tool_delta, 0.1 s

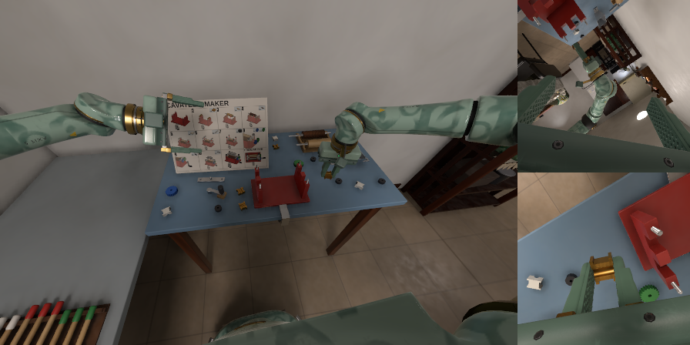R 244 452 402, -2 100 1, -99 -2 13, 24. L -162 262 396, 92 31 24, 8 -74 67, 110. Base. Camera 585, 0 74 67, 100 0 0

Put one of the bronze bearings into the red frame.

R503551489500500478477 L500500500 B500500500
